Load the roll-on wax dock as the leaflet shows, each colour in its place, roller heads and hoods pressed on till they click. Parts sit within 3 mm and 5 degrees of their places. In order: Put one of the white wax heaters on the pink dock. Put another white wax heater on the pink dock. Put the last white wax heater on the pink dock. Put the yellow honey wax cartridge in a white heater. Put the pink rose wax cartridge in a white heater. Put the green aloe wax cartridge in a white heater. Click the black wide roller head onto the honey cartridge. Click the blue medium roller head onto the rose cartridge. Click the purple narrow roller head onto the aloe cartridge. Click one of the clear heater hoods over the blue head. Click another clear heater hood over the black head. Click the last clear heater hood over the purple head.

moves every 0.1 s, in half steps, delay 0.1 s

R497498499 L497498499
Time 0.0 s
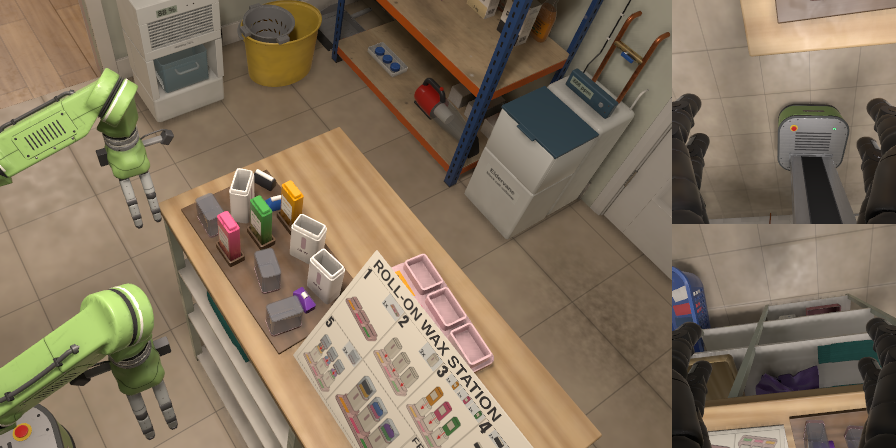C555 R443753338500600500455500589126t518426647i518574647m482574647r482426647e379718304 L422753437500600500546500411126t518574647i518426647m482426647r482574647e354705402

R497494499 L497494499
R499484498e503486501 L499482498e503484501
R499468498e503470501 L499466498e503470501
R499452498e503456501 L499452498e503456501
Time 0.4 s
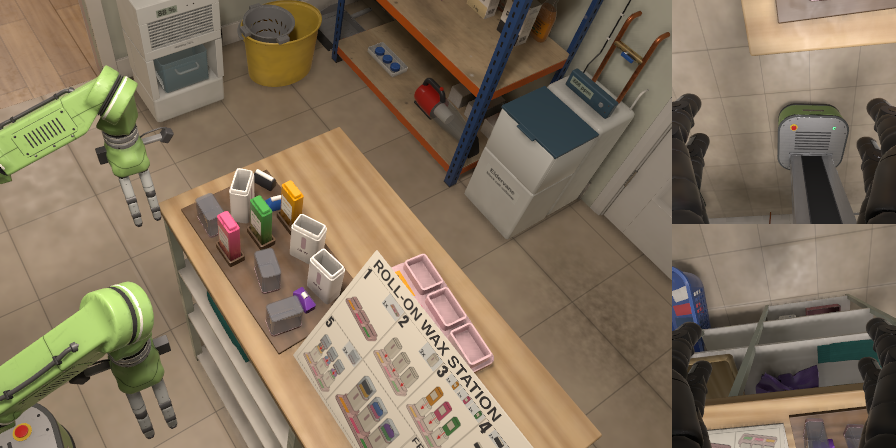C555 R443751338500600500455500589126t518426647i518574647m482574647r482426647e379717304 L422751437500600500546500411126t518574647i518426647m482426647r482574647e354704402

R496444498e504450502 L496446498e503450501
R497446499e504452502 L496446498e503450501
R497450499e504454502 L497450499e503452501
R497452499e504456502 L497454499e504454502
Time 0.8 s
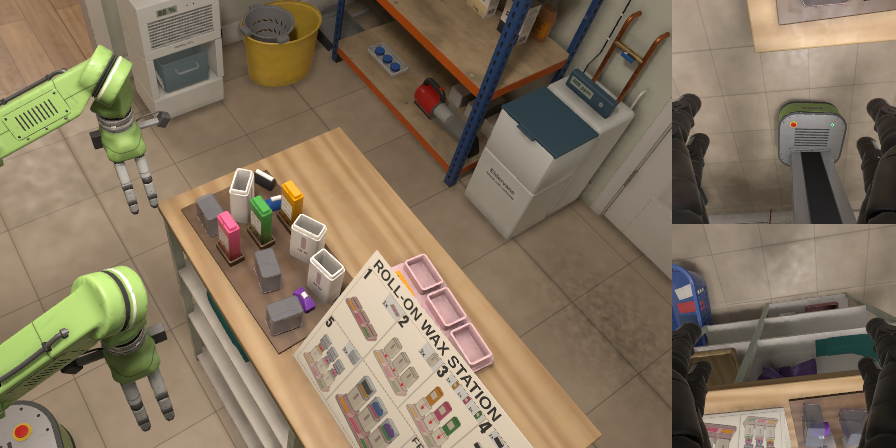C555 R443740338500600500455500589126t518426647i518574647m482574647r482426647e380707304 L422740437500600500546500411126t518574647i518426647m482426647r482574647e354694402

R499452498e503454501 L499454498e503454501
R497454499e503456501 L499454498e503454501
R497454499e503456501 L497452499e503454501
R497458499e503458501 L497456499e501456502
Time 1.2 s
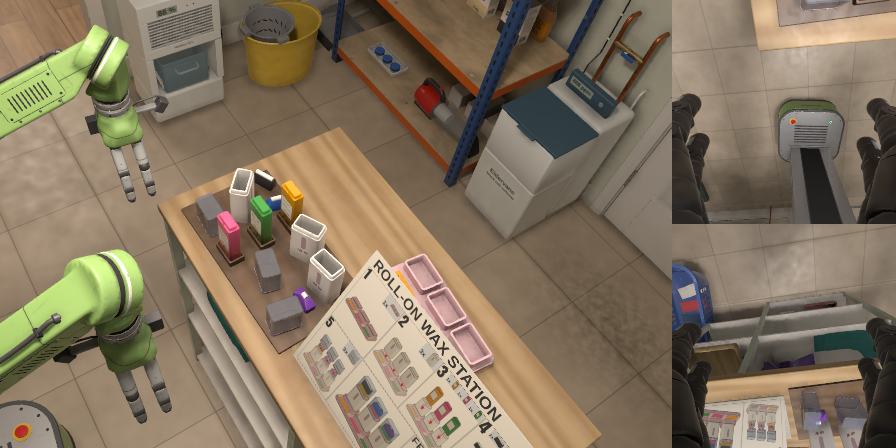C555 R443730338500600500455500589126t518426647i518574647m482574647r482426647e380697304 L422731437500600500546500411126t518574647i518426647m482426647r482574647e354685402

R499468498e503466501 L497468499e500462500
R498482497e503482501 L499484498e500478500
Le503492501
R497498499
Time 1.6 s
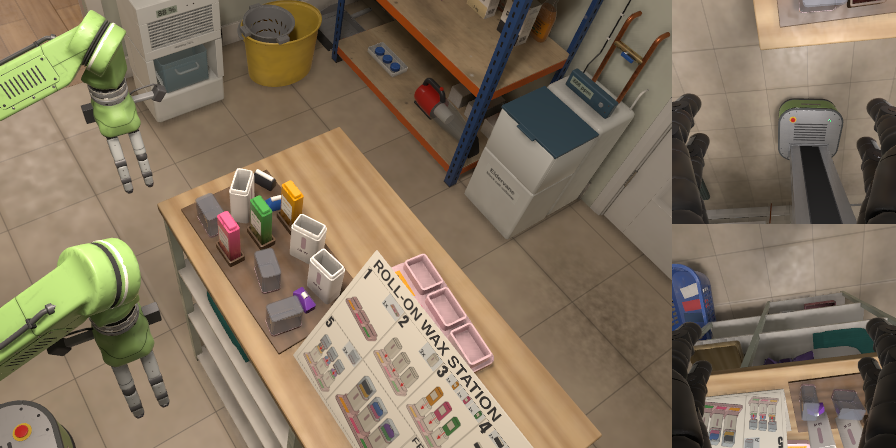C555 R443725338500600500455500589126t518426647i518574647m482574647r482426647e380690304 L422725437500600500546500411126t518574647i518426647m482426647r482574647e354677402

L497496499
hold
Rt500502500i500499500m500499500r500501500
R497500502500504500500t500507500i500493500m500493500r500507500 L489498502500498500500
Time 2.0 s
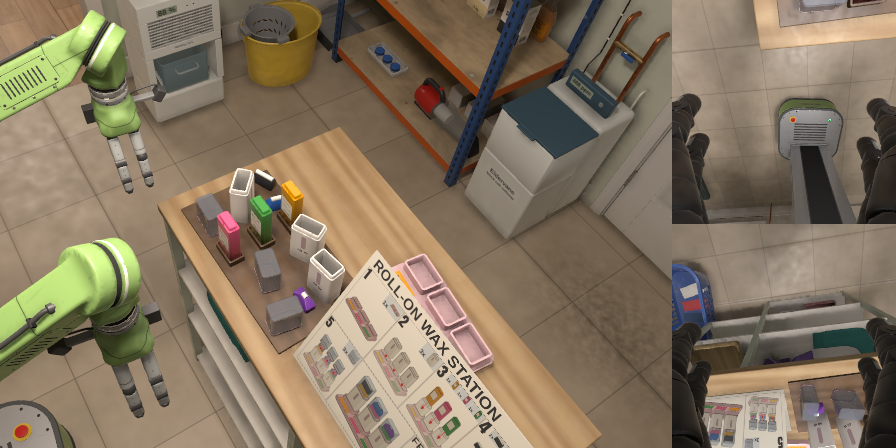C555 R443725338500600500455500589126t518426647i518574647m482574647r482426647e379690304 L422725437500600500546500411126t518574647i518426647m482426647r482574647e354677402

R496502508500512500500t500512500i500488500m500488500r500512500 L481500508500496500500
R493506514500522500500t500511500i500489500m500489500r500511500 L468504514500494500500
R491510523500530500500t500509499i500490499m500490499r500510499 L454506518500492500500
R487514528500534500500t500506500i500489500m500489500r500511500 L440508522500490500500
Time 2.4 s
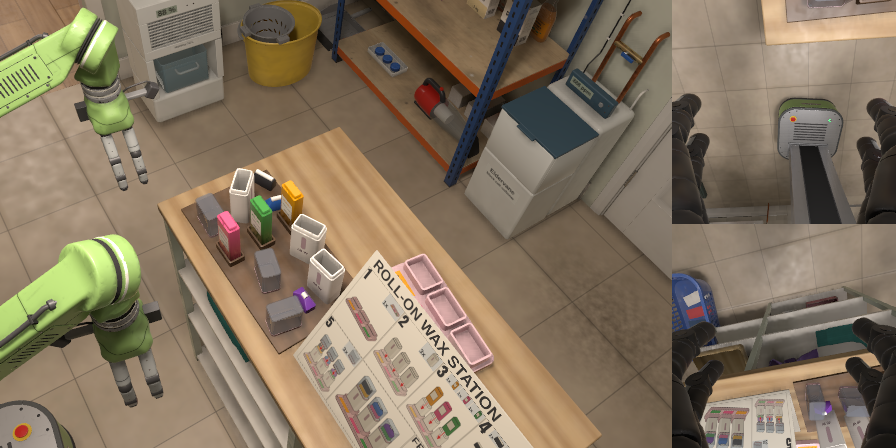C555 R443726341500600500465500594107t518439647i518561647m482561647r482439647e380691305 L417726439500600500548500412126t518574647i518426647m482426647r482574647e352678402

R485514529502536499500t500504500i500489500m500489500r500511500 L430510524500486500500
R487512528502538499500t500505500i500488500m500488500r500512500 L423512524500484500500
R488512529500540500500t500507500i500489500m500489500r500511500 L422512523501484502500
R488514529500538500500t500508500i500489500m500489500r500511500 L422512520501486502500
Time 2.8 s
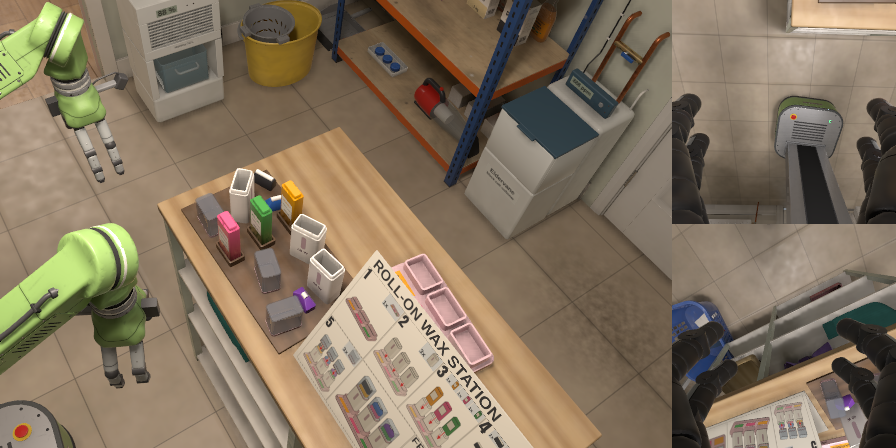C555 R440729347500600500490500600087t518446647i518548647m482548647r482452647e380694307 L403728444501600500557499418126t518574647i518426647m482426647r482574647e342681401

R490516528502538499500t500508500i500488500m500488500r500512500 L423512517499486503500
R490514528502538499500t500509500i500490500m500490500r500510500 L422514513498484501500
R489514527500538500500t500509500i500495500m500495500r500505500 L422514508498484501500
R487512528500538500500t500509500i500497500m500497500r500503500 L420514505499484503500
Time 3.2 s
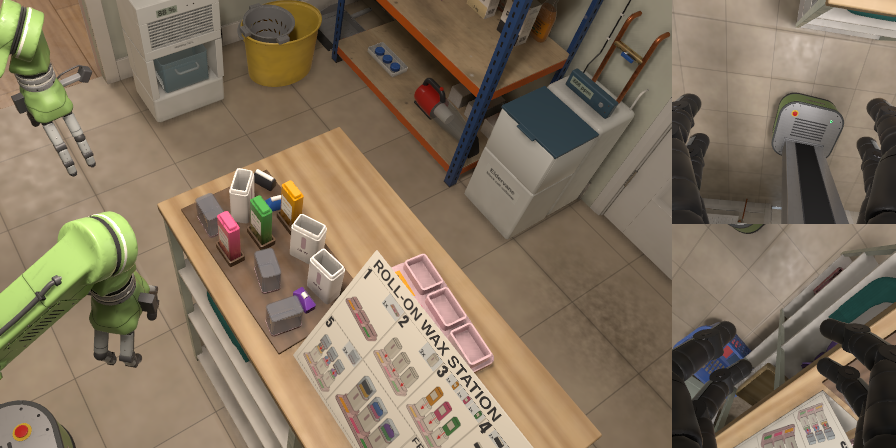C555 R438733353500600500518500598064t518456647i518536647m482536647r482464647e380698310 L388731447501600500565499424126t518574647i518426647m482426647r482574647e332688399

R487512528502538499500t500502500i500497500m500497500r500503500 L420514502499484503500
R490512528502538499500t500511498i500481496m500481496r500519496 L423514500501484502500
R490514528502538499500t500503500i500499500m500499500r500501500e502508513 L426514496501484502500
R490514525500536500500t500509499i500492498m500492498r500508498e500504512 L435512495499486503500
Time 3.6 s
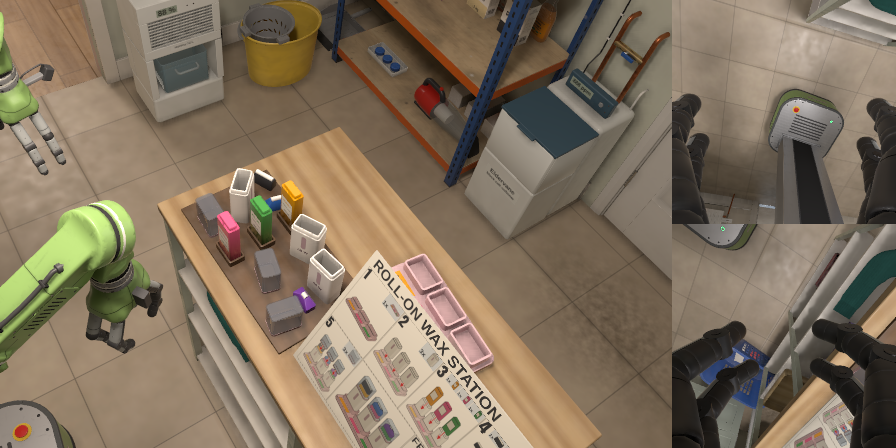C555 R436736359500600500544500590045t518466646i518526645m482526645r482474645e381701313 L372734448501600501573500432126t518574647i518426647m482426647r482574647e323695394

R491512523500532500500t500500501i500509502m500509502r500491502e500504512 L445510493498488501500
R492508517502524499500i500506501m500506501r500494501e501506509 L460508493498492501500
R493504512502518499500i500507501m500507501r500493501e499504506 L472504494499494503500
R496502505e499504503 L486500497
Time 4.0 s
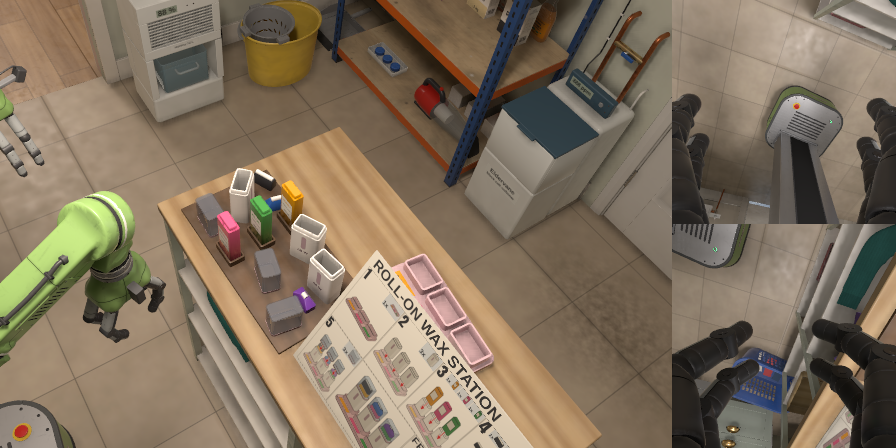C555 R435738364500600500562500579048t518468647i518531647m482531647r482469647e381701315 L362736447501600500578499438126t518574647i518426647m482426647r482574647e317698389

Rt500499500e502502503 L493500497
L498500497500500500500
hold
hold
hold
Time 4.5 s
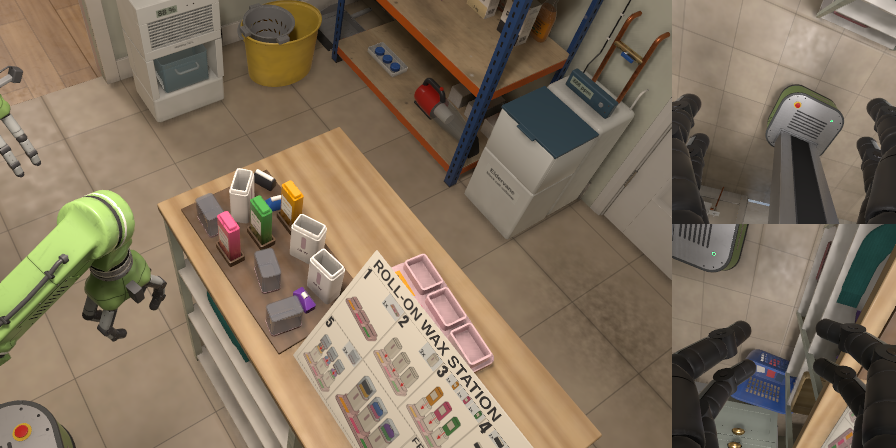C555 R434738365500600500564500577051t518467647i518533647m482533647r482467647e381702315 L360736447500600500579500439126t518574647i518426647m482426647r482574647e316698389

hold
R498498497
L498498497
R498498497
R498498497
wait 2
B501500500
B505499502
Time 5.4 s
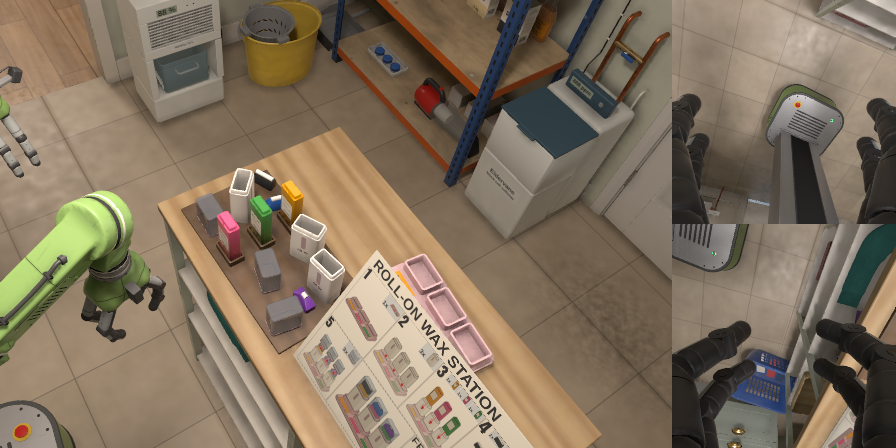C555 R434738364500600500564500577051t518467647i518533647m482533647r482467647e380702315 L360736447500600500579500439126t518574647i518426647m482426647r482574647e316698388

B513498504
B521496507
B529495509
B535493512
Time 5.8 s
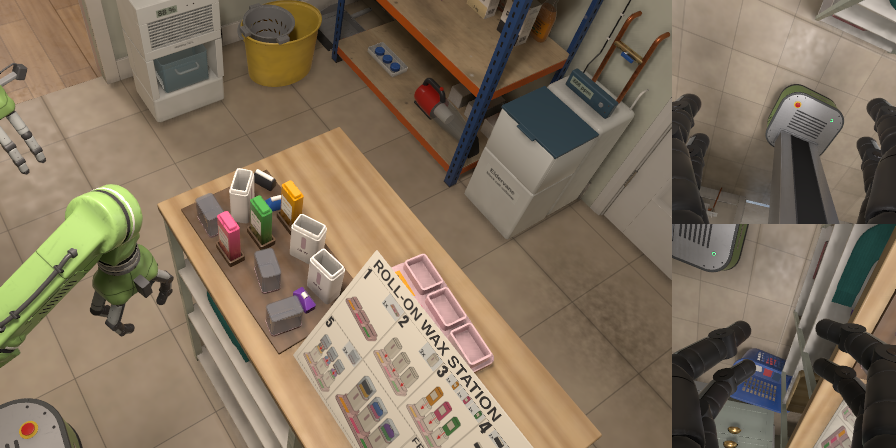C555 R438738368501600500563499578051t518467647i518533647m482533647r482467647e385702317 L363736449501600500580500440126t518574647i518426647m482426647r482574647e320698390

B542493514
B547492516
B552491517
B556490519
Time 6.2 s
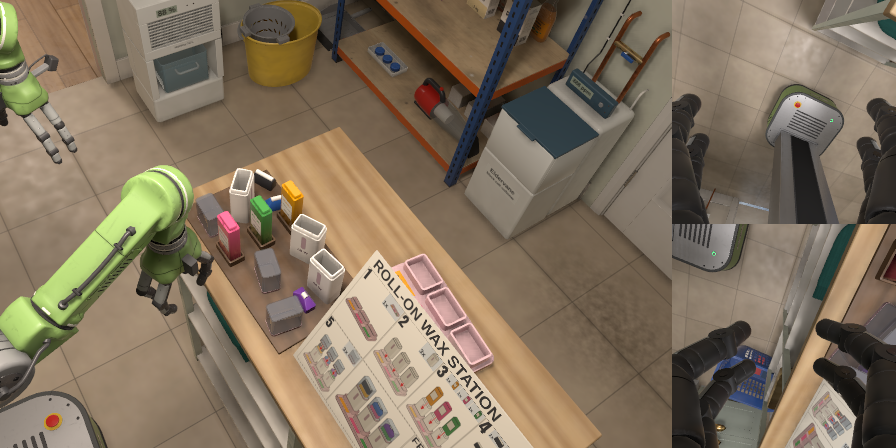C555 R455738378500600500559500581051t518467647i518533647m482533647r482467647e401702325 L376736457500600500582500443126t518574647i518426647m482426647r482574647e333698395

B559490519
B560491520
B560490520
B560490520
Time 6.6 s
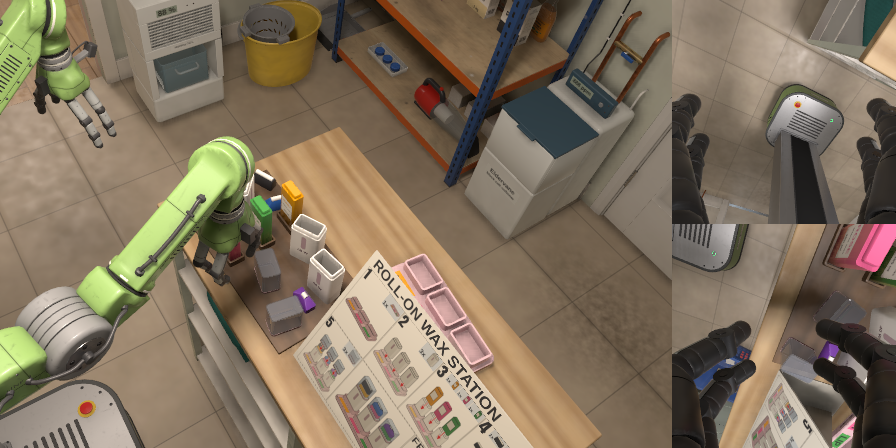C555 R475738394500600500555500584051t518467647i518533647m482533647r482467647e424702338 L392736468500600500585500448126t518574647i518426647m482426647r482574647e352698404

B558490519
B556491519
B552491518
B547492516
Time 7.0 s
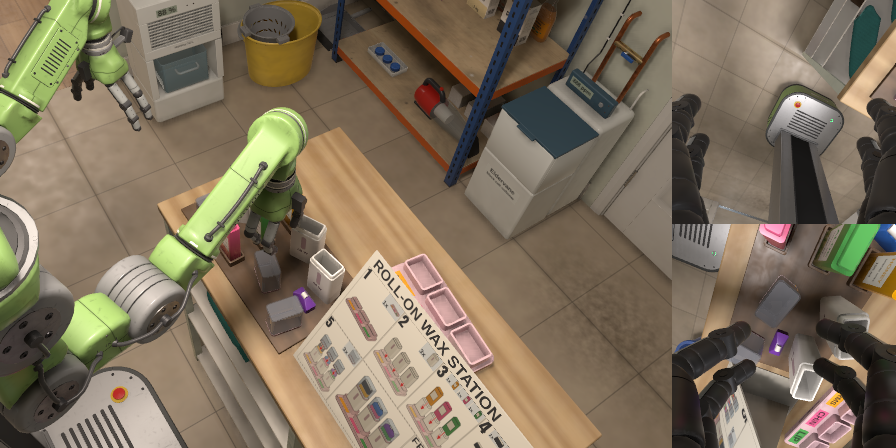C555 R494738410500600500550500587051t518467647i518533647m482533647r482467647e446702351 L407736479500600500588500453126t518574647i518426647m482426647r482574647e371698413

B542493513
B536494511
B529495510
B521496508
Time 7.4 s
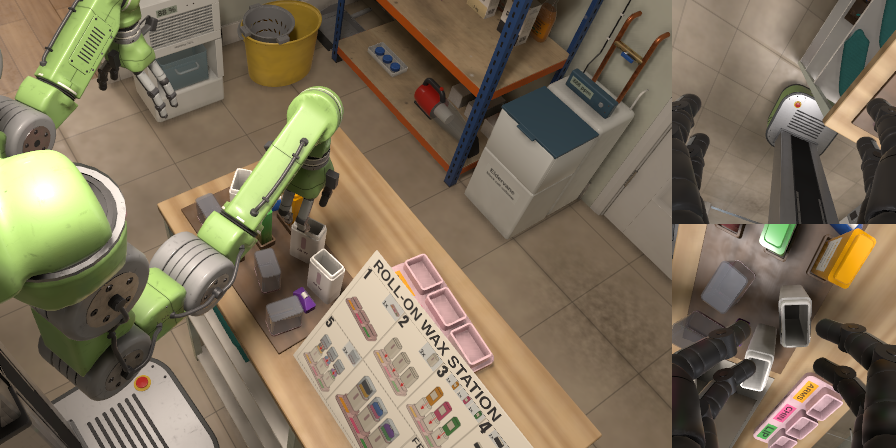C555 R507738422500600500547500588051t518467647i518533647m482533647r482467647e462702362 L418736488500600500590500456126t518574647i518426647m482426647r482574647e384698421

B513497505
B506499502
hold
hold
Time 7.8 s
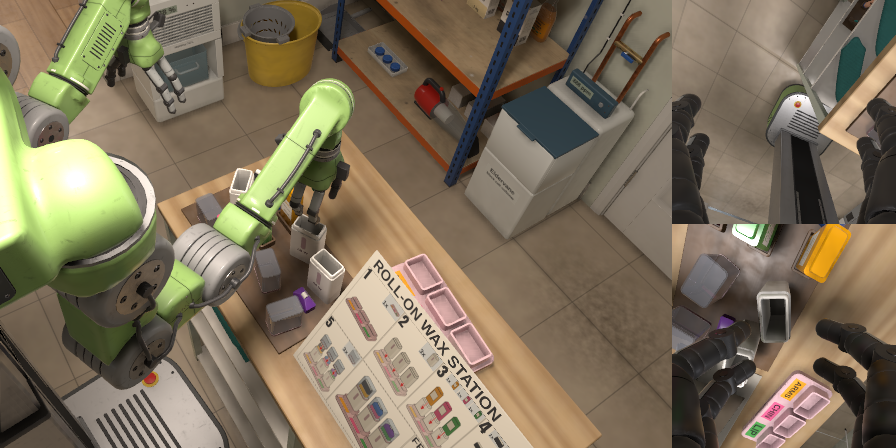C555 R510738426500600500546500589051t518467647i518533647m482533647r482467647e467702366 L420736491500600500590500457126t518574647i518426647m482426647r482574647e389698424

hold
hold
hold
hold
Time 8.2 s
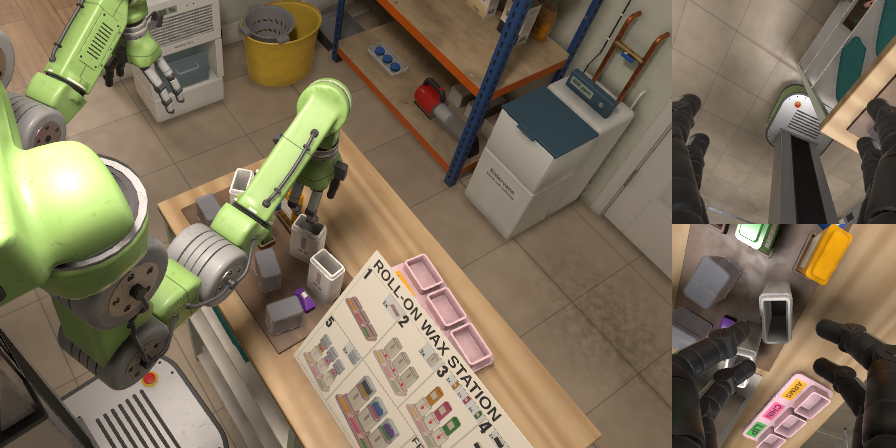C555 R509738426500600500546500589051t518467647i518533647m482533647r482467647e468702366 L419736491500600500590500457126t518574647i518426647m482426647r482574647e389698424

hold
hold
hold
R496520493
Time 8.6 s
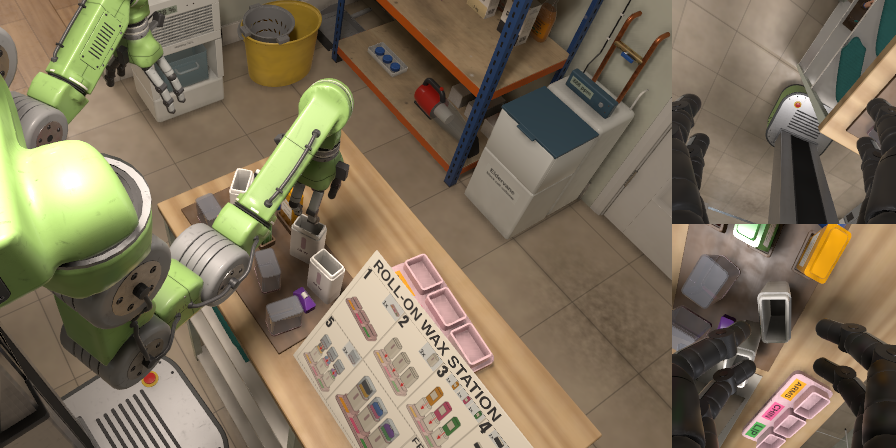C555 R510738426500600500546500589051t518467647i518533647m482533647r482467647e468702366 L420736491500600500590500457126t518574647i518426647m482426647r482574647e389698424

R493542490500502500500e492524488
R492552488e490526485
R492544488500504500500
R495528492
